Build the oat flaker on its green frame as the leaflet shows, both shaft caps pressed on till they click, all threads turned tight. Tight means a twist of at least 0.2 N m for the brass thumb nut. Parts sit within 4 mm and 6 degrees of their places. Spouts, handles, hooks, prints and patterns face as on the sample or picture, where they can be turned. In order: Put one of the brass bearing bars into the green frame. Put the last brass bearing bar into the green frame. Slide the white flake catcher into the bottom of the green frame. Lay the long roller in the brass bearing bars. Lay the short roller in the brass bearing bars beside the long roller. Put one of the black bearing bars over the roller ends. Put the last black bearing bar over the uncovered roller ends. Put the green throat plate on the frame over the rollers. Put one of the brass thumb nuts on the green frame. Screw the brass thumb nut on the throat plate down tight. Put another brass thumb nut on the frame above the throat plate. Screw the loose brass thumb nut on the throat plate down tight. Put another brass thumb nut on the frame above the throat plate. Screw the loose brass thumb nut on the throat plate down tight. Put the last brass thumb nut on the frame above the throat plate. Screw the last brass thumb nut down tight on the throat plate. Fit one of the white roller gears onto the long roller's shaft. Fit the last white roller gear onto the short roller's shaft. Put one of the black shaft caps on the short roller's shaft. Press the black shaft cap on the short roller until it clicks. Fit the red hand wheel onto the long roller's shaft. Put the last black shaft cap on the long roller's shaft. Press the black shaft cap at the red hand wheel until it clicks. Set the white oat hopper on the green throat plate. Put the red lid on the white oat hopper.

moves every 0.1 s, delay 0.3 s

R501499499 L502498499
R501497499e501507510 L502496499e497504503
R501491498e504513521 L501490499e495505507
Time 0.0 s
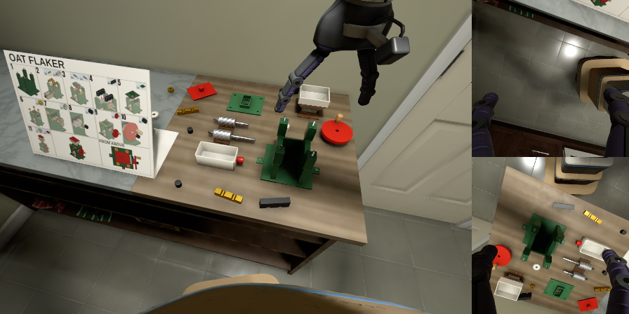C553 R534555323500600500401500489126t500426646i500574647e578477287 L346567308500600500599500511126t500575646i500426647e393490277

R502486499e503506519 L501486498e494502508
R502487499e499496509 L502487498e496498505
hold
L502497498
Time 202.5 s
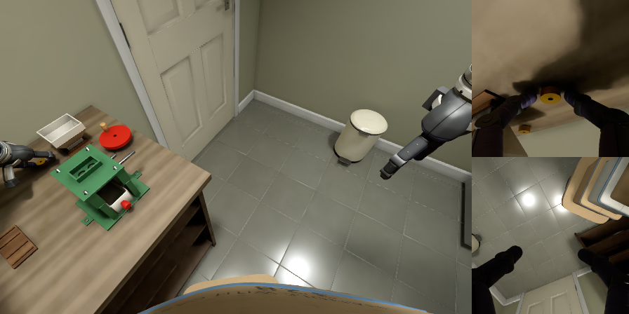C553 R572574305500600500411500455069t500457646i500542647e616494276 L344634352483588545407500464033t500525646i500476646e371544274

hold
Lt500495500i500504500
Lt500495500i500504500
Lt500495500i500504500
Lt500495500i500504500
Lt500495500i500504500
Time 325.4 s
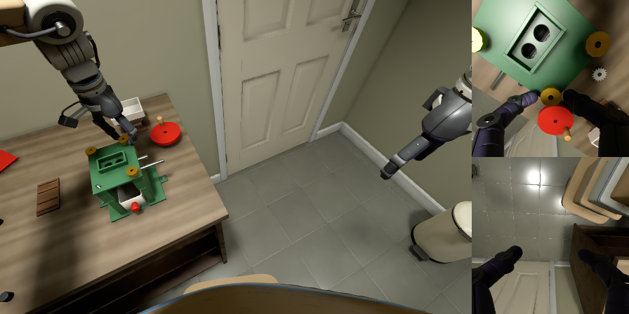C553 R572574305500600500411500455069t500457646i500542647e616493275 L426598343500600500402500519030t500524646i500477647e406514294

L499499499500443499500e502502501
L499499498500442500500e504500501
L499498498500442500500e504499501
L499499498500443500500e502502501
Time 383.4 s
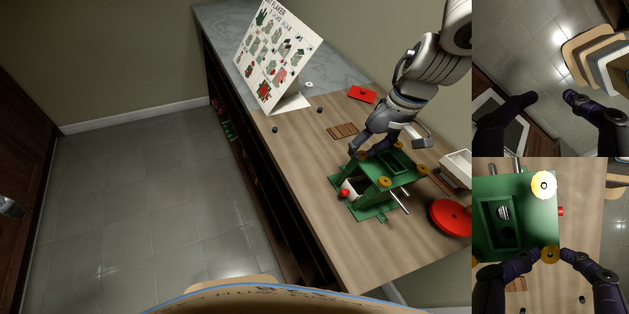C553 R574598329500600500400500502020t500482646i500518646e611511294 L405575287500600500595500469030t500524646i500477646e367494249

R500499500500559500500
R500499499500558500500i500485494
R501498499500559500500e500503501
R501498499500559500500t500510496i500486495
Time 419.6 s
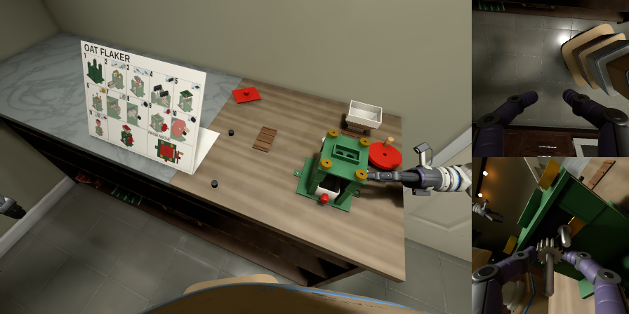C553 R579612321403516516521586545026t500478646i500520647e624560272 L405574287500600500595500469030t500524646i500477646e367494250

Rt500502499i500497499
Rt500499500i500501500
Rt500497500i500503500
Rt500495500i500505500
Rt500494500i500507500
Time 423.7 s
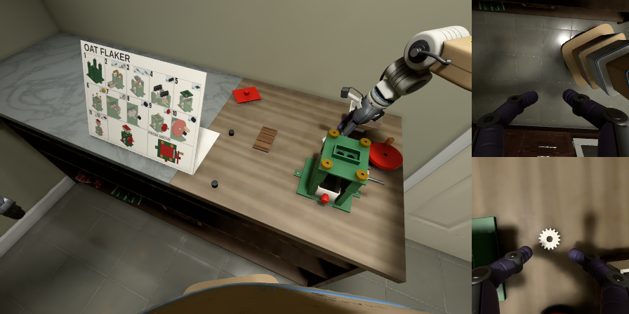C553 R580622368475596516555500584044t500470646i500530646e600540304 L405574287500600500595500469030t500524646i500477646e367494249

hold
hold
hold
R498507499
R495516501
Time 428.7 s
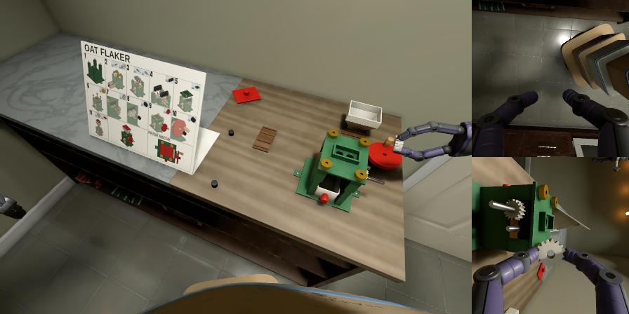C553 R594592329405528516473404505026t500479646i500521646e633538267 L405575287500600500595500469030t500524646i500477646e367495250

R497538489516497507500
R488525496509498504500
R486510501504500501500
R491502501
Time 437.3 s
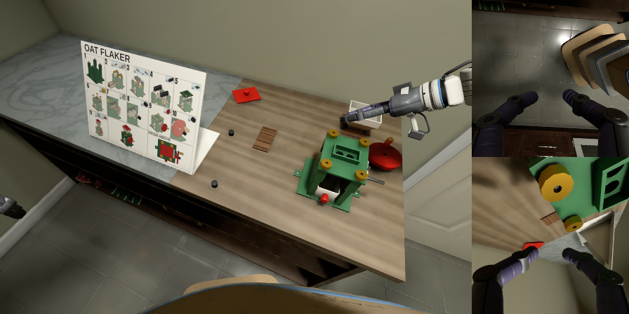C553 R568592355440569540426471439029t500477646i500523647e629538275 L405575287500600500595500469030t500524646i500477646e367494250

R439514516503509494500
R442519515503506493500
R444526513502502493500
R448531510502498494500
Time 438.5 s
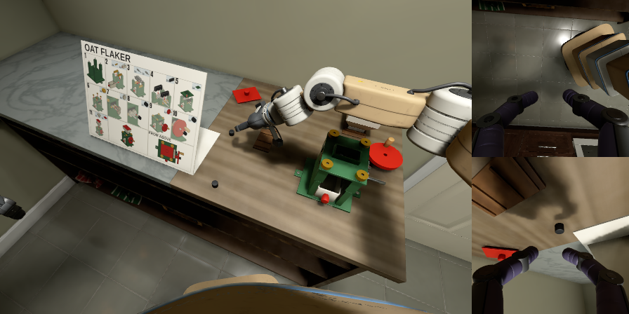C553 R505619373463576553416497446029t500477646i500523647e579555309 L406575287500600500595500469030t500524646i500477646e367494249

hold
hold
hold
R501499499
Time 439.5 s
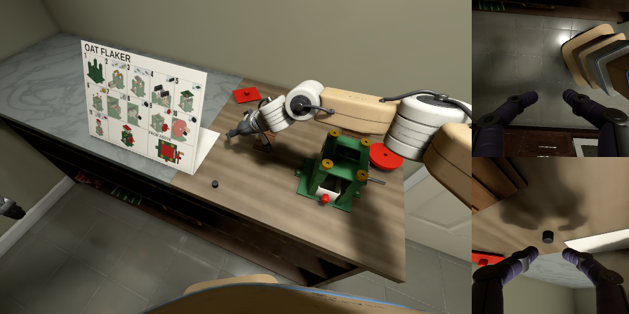C553 R499625374463576552419500442029t500477646i500523647e573557310 L406575287500600500595500469030t500524646i500477646e367494249

R498506504i500499500
R495514509
R493517511
R493517512
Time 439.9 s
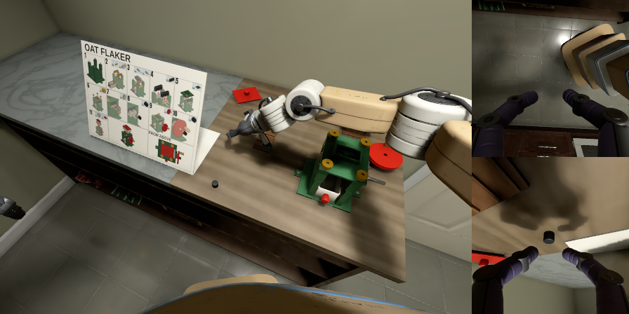C553 R499625375462576553419500442029t500477646i500523647e572557310 L406575287500600500595500469030t500524646i500477646e367494249

R494514510
R496510506
R499504502
hold
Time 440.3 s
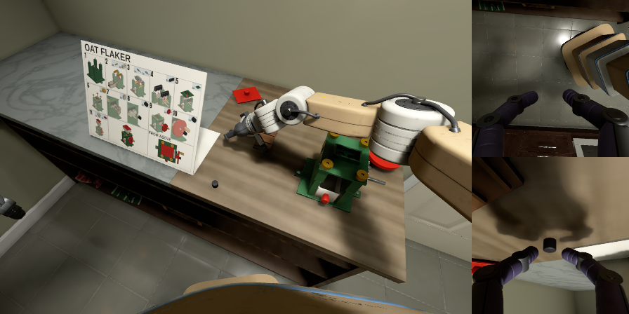C553 R496633380462577552419500442028t500477646i500522647e562560309 L406575287500600500595500469030t500524646i500477646e368494249

R501500499
hold
hold
Rt500505500i500495500
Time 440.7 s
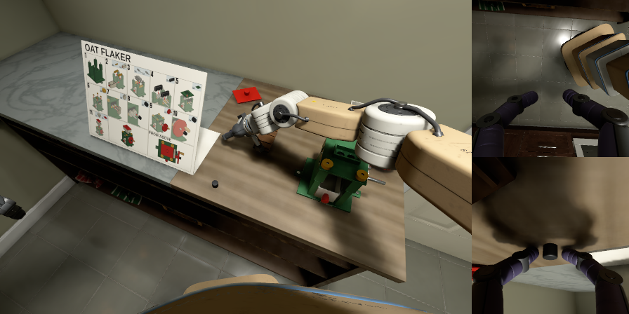C553 R495635381462576553419500442028t500478646i500522647e560560309 L406575287500600500595500469030t500524646i500477646e368494249

hold
Rt500505500i500495500
Rt500506500i500495500
R500500497499500500500t500506500i500495500
Rt500506500i500495500
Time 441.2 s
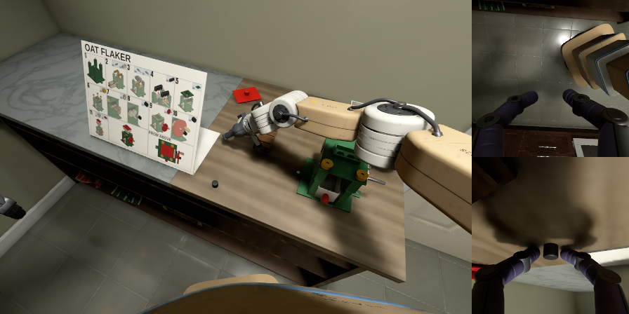C553 R495635382463576553419500442021t500480646i500518647e560560309 L406575287500600500595500469030t500524646i500477646e368494249

Rt500504498i500495498
Rt500509496i500488495
Rt500514493i500481490
Rt500516493i500480490
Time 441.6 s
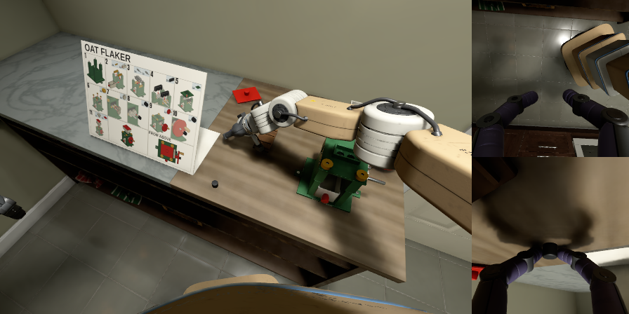C553 R495634382463576553418500442016t500483647i500516647e559560309 L406575287500600500595500469030t500524646i500477646e367494249

Ri500480491
Ri500481492
R502500498
hold
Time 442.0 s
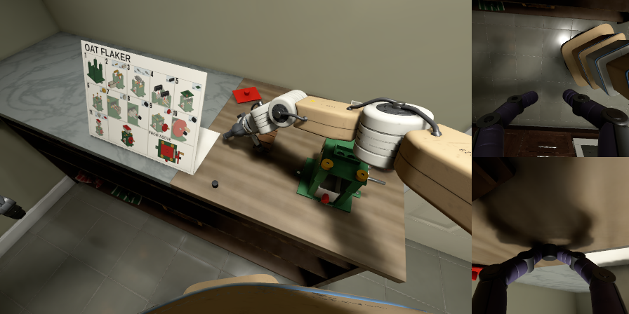C553 R495635382463577553419500442013t500484646i500513646e559560308 L406575287500600500595500469030t500524646i500477646e368494249

hold
R502489497499501501500
R505477496498503503500
R515464491494507508500
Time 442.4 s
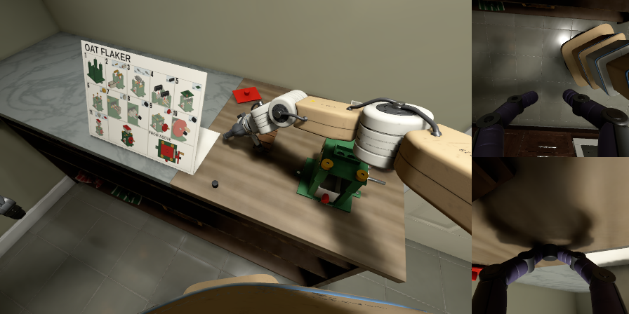C553 R495635382463577552419500442012t500485645i500514646e559560309 L406575287500600500595500469030t500524646i500477646e368494249

R526457485490511513500t500512495i500482492
R535451482486516518500t500513495i500480491
R539450480482519520500
R539452479479520521500e546487492
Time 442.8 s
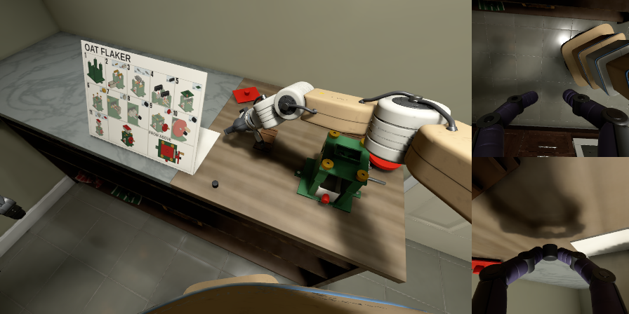C553 R497627380461577551416494446012t500485645i500514646e567558310 L406575287501600500595500469030t500524646i500477646e368494249

R538455479478521522500e543487489
R540459478476522522500
R540467477475521521500
R541474477474521520500
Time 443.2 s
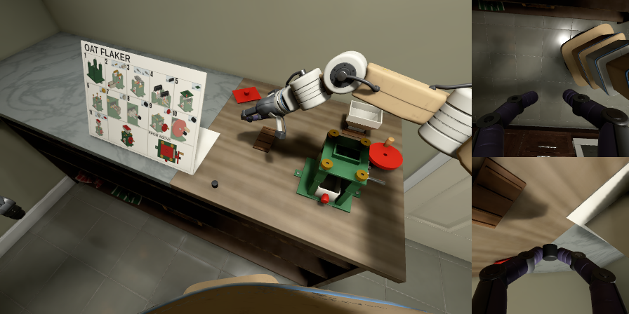C553 R511608372453576545412461474013t500485646i500514646e588553307 L405575287500600500595500469030t500524646i500477646e367494249

R543479476472521520500
R543485476472520519500
R543490475471520517500
R544494475470520516500
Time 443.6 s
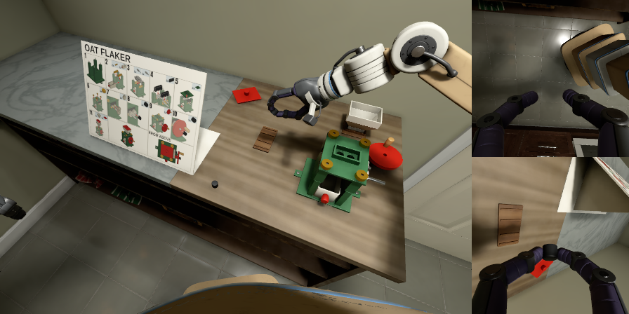C553 R527594363443573537427434519013t500485646i500514646e605551299 L405575287501600500595500469030t500524646i500477646e367495249

R544497475470520516500
R544499475470519515500
R545499474468519514500
R545499474467518513500e516489480
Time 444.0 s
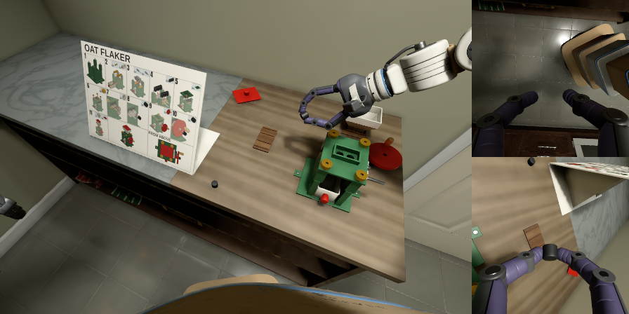C553 R547589351432569525461437568013t500485646i500514646e621549285 L405575287500600500595500469030t500524646i500477646e367495249

R545499474467518511500e515483483
R546500474467517510500e512479487
R545499474468516509500e506483492
R537499478474512507500e501488501
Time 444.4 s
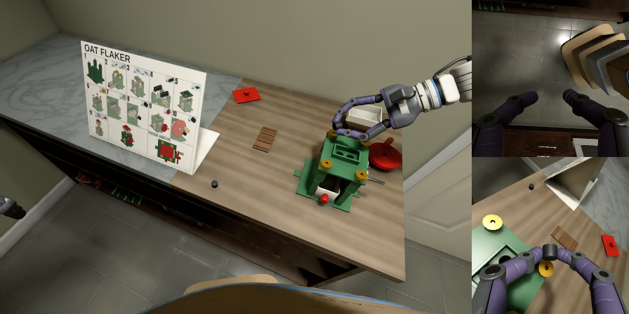C553 R563589342425564516490465593013t500485646i500514646e627547277 L405575287500600500595500469030t500524646i500477646e367495249

R527500482480508504500e498490507
R522500485484506503500e498487509
R521500486485506503500e496484510
R521508485483506503500t500511496i500483493e491485517
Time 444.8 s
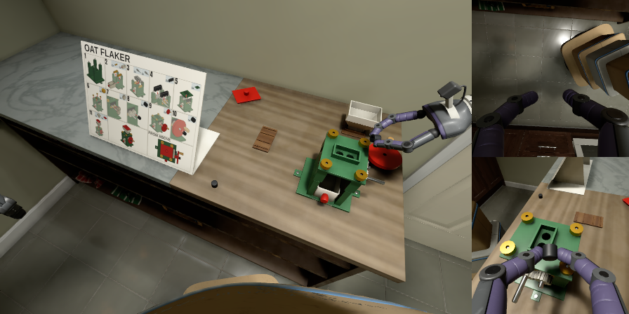C553 R581589332419558507515509598013t500485646i500514646e630539272 L405575287500600500595500469030t500524646i500477646e367495250

R520521485480507503500t500510497i500485494e484492528
R521530487478508502500t500511496i500483493e478499534
R515537492479508501500i500484493e479511529
R505544496480507501500t500512495i500482492e479527523
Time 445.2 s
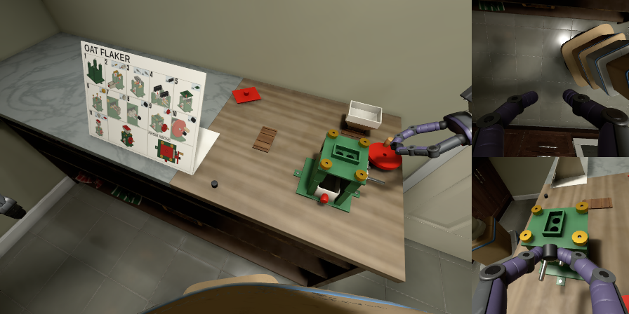C553 R591592325415553501524536590013t500485646i500514646e627533279 L405574287500600500595500469030t500524646i500477646e367494250

R493537498485505501500t500514494i500480491e484529516
R485522502492503500500
R486508502t500513495
R493502500t500509497i500487495
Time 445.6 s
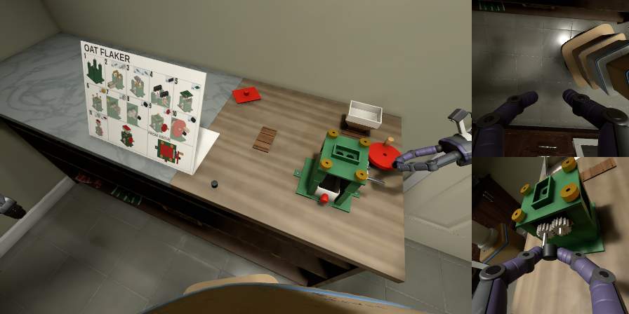C553 R596605323414550496530559575013t500484646i500514646e621538288 L405575287500600500595500469030t500524646i500477646e367494249

R498499498500500500500t500506498i500491497
hold
hold
Ri500490496
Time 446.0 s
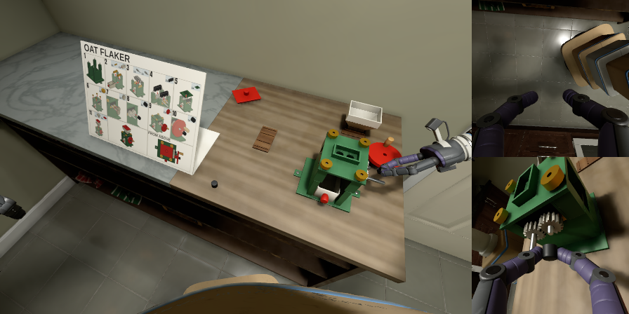C553 R592611324413549494532564570013t500484646i500514646e618543290 L405575287500600500595500469030t500524646i500477646e367494249

hold
R498499498
R497498498
hold
hold
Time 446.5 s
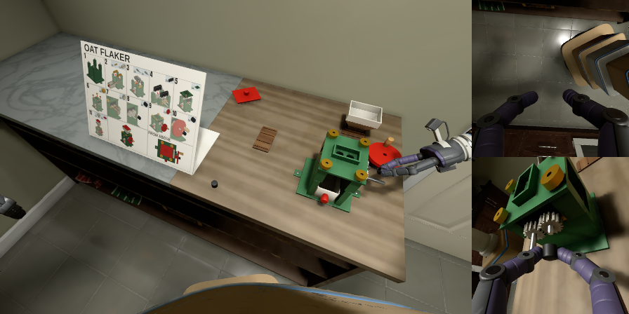C553 R592611324413549494532564570014t500484646i500514646e618543290 L405575287500600500595500469030t500524646i500477646e367494249

hold
R494498501499499498500
R489498503499499497500e498498503
R489498504499499497500e499497501
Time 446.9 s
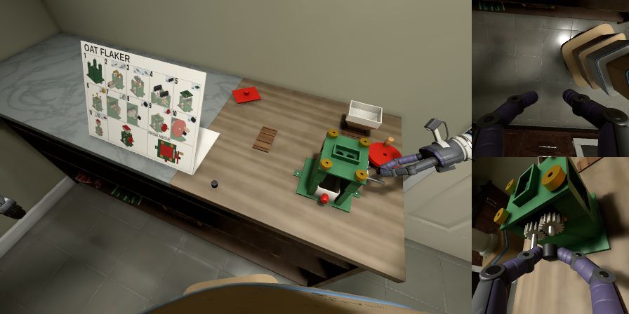C553 R592611324413549494532564570014t500484646i500514646e618543290 L405575287500600500595500469030t500524646i500477646e367494249

R492498502e500499500
R494498501e500500500
R495498500e501500499
R495498500e502499499
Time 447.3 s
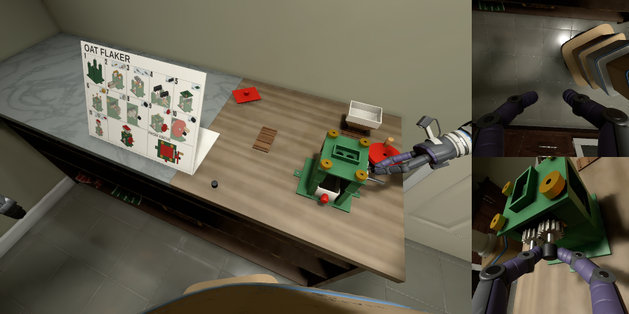C553 R588611326415552492533564569014t500484646i500514646e618542290 L405575287500600500595500469030t500524646i500477646e367494249

R495498500e501500499
Re501500500
hold
hold
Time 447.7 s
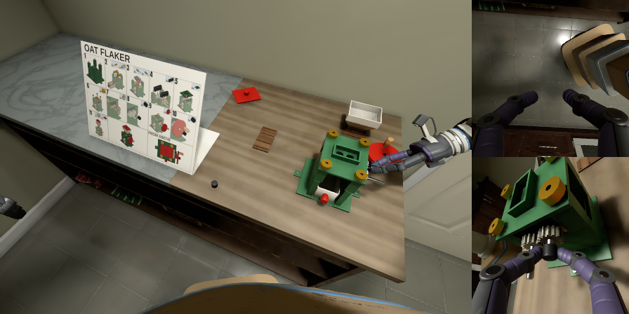C553 R586611326415552492533564569014t500484646i500514646e619542289 L405575287500600500595500469030t500524646i500477646e367495249

R496498500
R494498501
hold
Ri500489496
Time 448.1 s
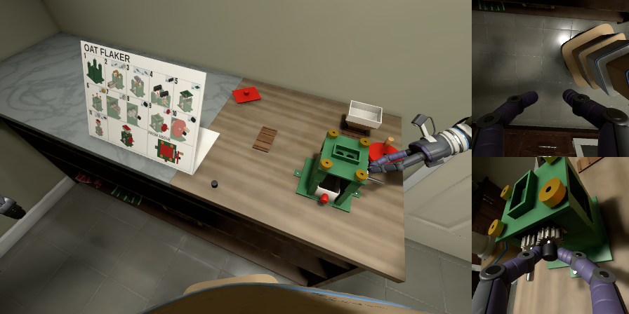C553 R586611327415552492533564569014t500484646i500514646e619542289 L405574287500600500595500469030t500524646i500477646e367494249

Rt500508497i500487495
Rt500510496i500485493
Rt500508497i500488495
Rt500502499i500496499
Rt500499500i500501500
Rt500496500i500503500
Rt500496500i500504500
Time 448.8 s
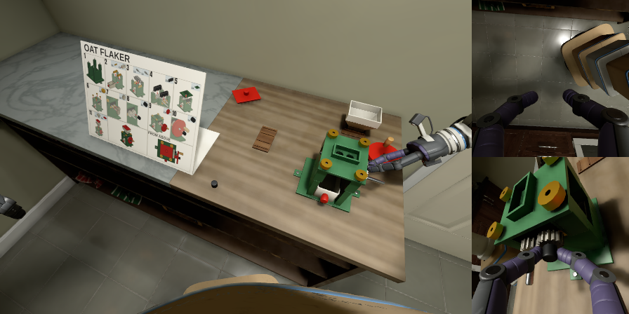C553 R585611327415552492533564569013t500485646i500514646e619542289 L405574287500600500595500469030t500524646i500477646e367494249

hold
hold
Ri500502500
hold
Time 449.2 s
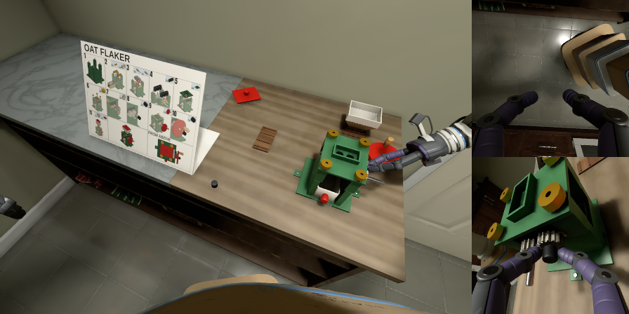C553 R585611327415552492533564569019t500481646i500517646e619542289 L405575287500600500595500469030t500524646i500477646e367494249

hold
R504498496
R509498494
R511498493
R509498494
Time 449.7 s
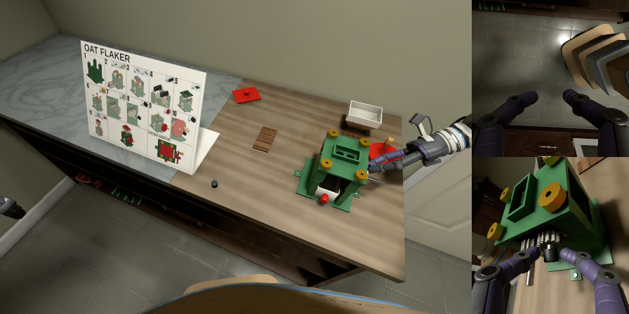C553 R585611327415552492533564569024t500480646i500520646e619542289 L405575287500600500595500469030t500524646i500477646e367494249

R505498496
hold
hold
hold
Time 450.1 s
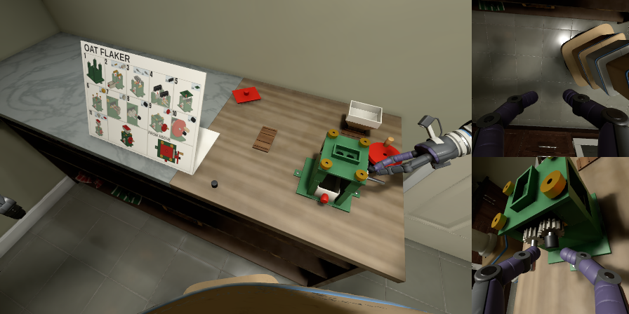C553 R590611325415552492533564569024t500480646i500520646e619541289 L405575287500600500595500469030t500524646i500477646e367494249

R499499498501501502500t500505500i500496500
R499500498502504504500
R499500497503507507500t500505500i500496500
R500500497504508510500t500505500i500496500
R500500497505510512500t500505500i500496500
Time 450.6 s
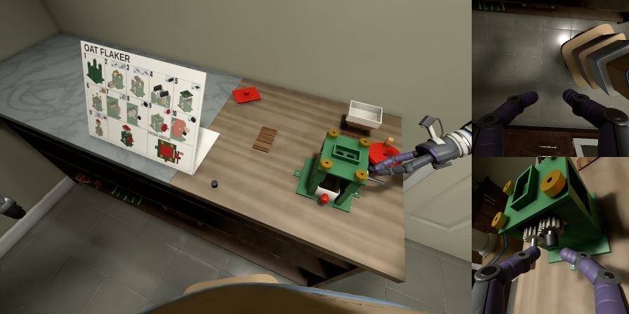C553 R590611325414551493533564569022t500480646i500519646e620541288 L405575287500600500595500469030t500524646i500477646e367494249

R499501497506511512500t500505500i500496500
R500501497505511511500t500505500i500496500
R500500498505510510500t500505500i500496500
R499499498504507508500t500505500i500496500e501514490
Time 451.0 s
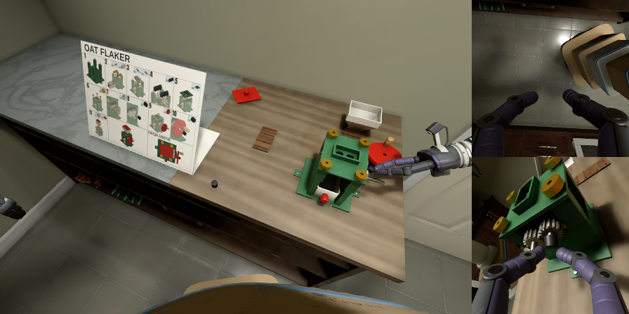C553 R589612325408540505532565569011t500487646i500514646e623547283 L405574287500600500595500469030t500524646i500477646e367494249

R498499498503505506500i500495500
R495498500t500501500i500495500
R491498503i500495500e499505498
R487498504t500507497i500492496e499505498
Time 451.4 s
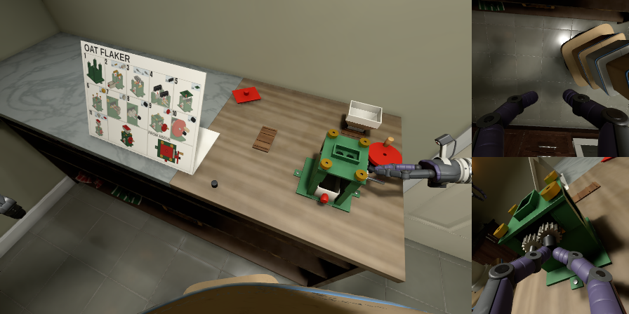C553 R590612325406526520532564569000t500493646i500510646e624555277 L405575287500600500595500469030t500524646i500477646e367494249

R486498504t500509497i500491496e498506500
R483498506t500509496i500490495e496507502
R482499508t500509497i500489495e496507502
R481499508t500509496i500487494
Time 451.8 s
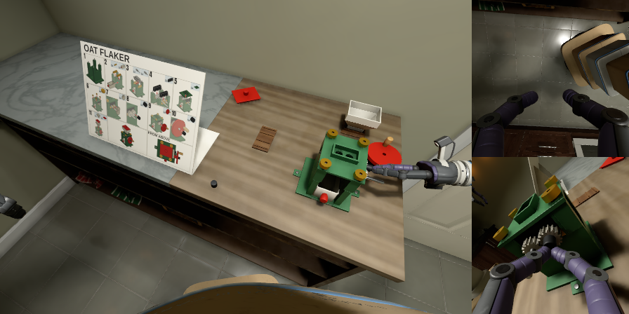C553 R587612326405523523533565569000t500494646i500507646e624557275 L405574287500600500595500469030t500524646i500477646e366495250

R483499508t500510496i500486494
R486499507t500510496i500485494
R490499505t500511496i500484493
R495499503t500512495i500483492e501498499
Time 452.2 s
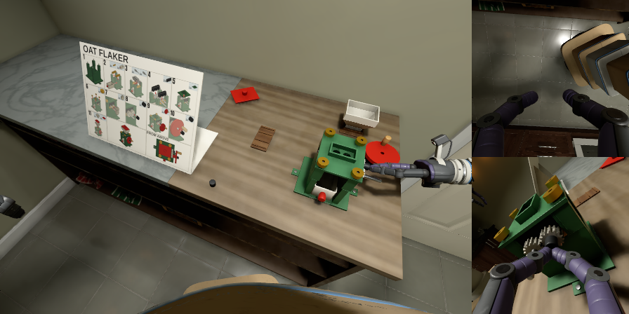C553 R586612326406524523533565569000t500496645i500507645e623558275 L404574287500600501595500469030t500524646i500477646e364495251

R500499501t500513495i500482492
R501500499t500513494i500480491
R502500499t500514493i500479489
R502499499t500515492i500478488
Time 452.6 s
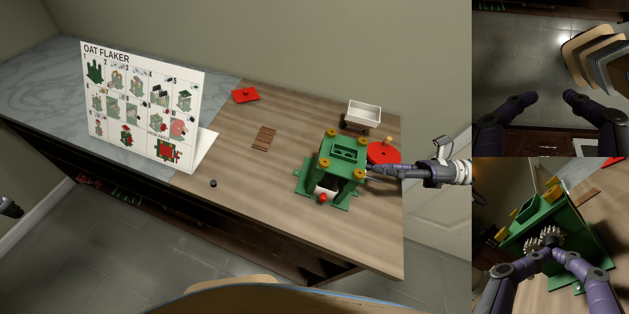C553 R587612326405523523532564569000t500496645i500507645e625557274 L404574287500600500595500469030t500524646i500477646e365495250

Rt500516492i500477488
R500498498t500516491i500476486
Rt500517491i500475486
hold
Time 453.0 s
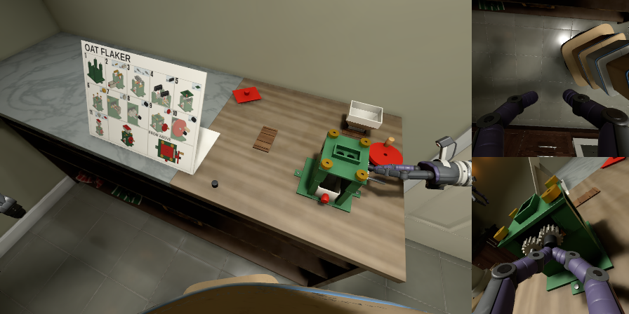C553 R589612325405523522532565569000t500496645i500507646e626556273 L405574287500600500595500469030t500524646i500477646e367494249

R500498499t500508494i500484491
Rt500493499i500501498
R500498498500501500500t500482501i500514501
Rt500483501i500516502
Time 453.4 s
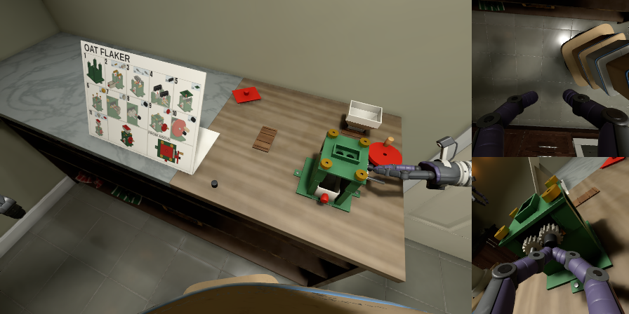C553 R589612325405523522532564569000t500497645i500507646e626556273 L405574287500600500595500469030t500524646i500477646e367494250

Ri500513502
hold
Rt500499500
R498498499
